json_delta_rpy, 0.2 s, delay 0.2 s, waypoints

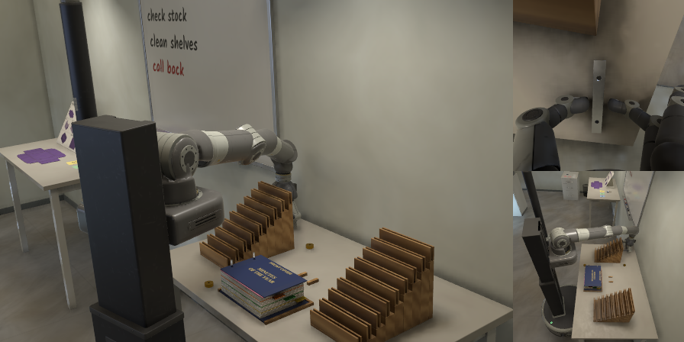R 762 228 4, -7 2 -100, 15 99 1, 28, tips 0 -27 158, 30 124 158, 0 25 160, -30 122 159. Base. Camera -889 -1152 861, 71 64 -28, 66 -75 -6

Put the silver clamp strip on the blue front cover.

{"arm": {"position": {"x": -0.1, "y": 0.1, "z": 0.2}, "rotation": {"roll": 0.0, "pitch": -0.1, "yaw": 0.5}, "grip": 0.09, "thumb": {"thumb_x": 0.0, "thumb_y": 5.3, "thumb_z": 0.1}, "index": {"index_x": 0.0, "index_y": 1.5, "index_z": -1.1}, "middle": {"middle_x": 0.0, "middle_y": -8.7, "middle_z": 0.0}, "ring": {"ring_x": 0.0, "ring_y": 3.0, "ring_z": -3.0}}, "base": {"forward": -0.1, "left": 0.0, "turn_left": 0.0}}
